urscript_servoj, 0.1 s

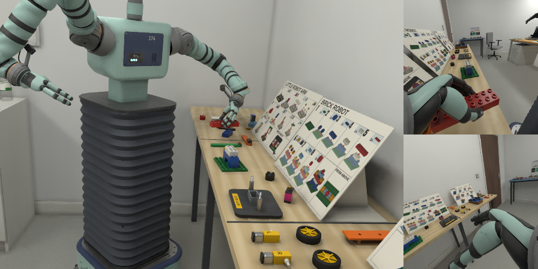R joints 120 57 138 115 -49 -121 -58, 312 -432 266, 20 82 -54, 97 -24 0, 81, tips 13 -10 103, 18 89 104, 3 90 105. L joints -12 72 -14 118 122 -45 -1, 294 267 93, -28 -58 -76, -91 42 1, 27, tips 13 -19 104, 18 -59 105, 4 -60 105. Torso joints 300. Base. Camera 1273 -865 464, -67 69 -28, 70 71 7
servoj([2.0982, 1.0030, 2.4051, 2.0024, -0.8621, -2.1111, -1.0172]) # right
rq_move(0) # right
set_thumb([0.013, -0.010, 0.103]) # right
set_index([0.018, 0.089, 0.104]) # right
set_middle([0.003, 0.090, 0.105]) # right
servoj([-0.2131, 1.2577, -0.2425, 2.0562, 2.1211, -0.7833, -0.0227]) # left
rq_move(168) # left
set_thumb([0.013, -0.019, 0.104]) # left
set_index([0.018, -0.059, 0.105]) # left
set_middle([0.004, -0.060, 0.105]) # left
set_torso([0.300])
set_base([0.000, 0.000, 0.0000])

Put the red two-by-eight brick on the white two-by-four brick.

servoj([2.0970, 1.0014, 2.4072, 2.0010, -0.8613, -2.1090, -1.0165]) # right
servoj([-0.1958, 1.3525, -0.2524, 2.1451, 1.9544, -0.5900, 0.2256]) # left
rq_move(215) # left
set_thumb([0.014, -0.029, 0.102]) # left
set_index([0.017, -0.053, 0.103]) # left
set_middle([0.004, -0.057, 0.104]) # left
set_base([0.000, 0.000, -0.0002])
